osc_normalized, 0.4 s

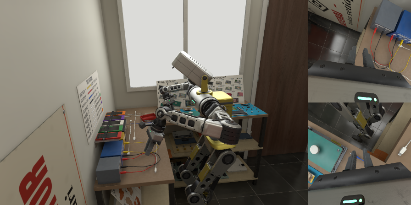R 194 -340 92, -31 38 -87, 76 64 1, 21. L 446 370 206, 43 6 -90, 14 -99 0, 21. Base. Camera 448 1152 740, -6 -94 -34, -99 8 -6

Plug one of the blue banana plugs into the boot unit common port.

[-0.095, -0.110, -0.063, -0.009, -0.004, 0.456, 0.63, 0.000, 0.000, 0.000, 0.000, 0.000, 0.000, 0.63, 0.000, 0.000, 0.000]
